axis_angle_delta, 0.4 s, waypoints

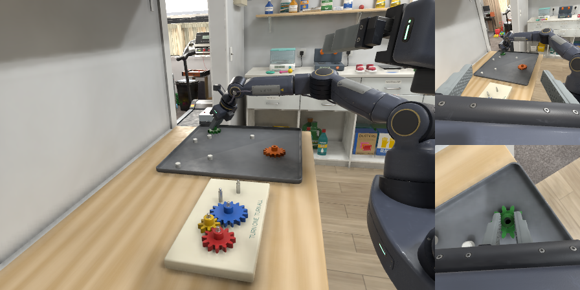R 701 -552 34, 52 -28 -80, -48 -88 0, 20. L 289 241 392, 38 -92 -13, -92 -35 -20, 110. Camera 389 637 424, 23 -90 -36, -97 -23 -4

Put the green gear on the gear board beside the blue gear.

right position: 0.0 0.4 2.1; rotation: -0.48 0.88 0.01 0.5; gripper: 0.0
left position: 0.0 0.1 0.0; rotation: -0.51 0.70 -0.49 0.1
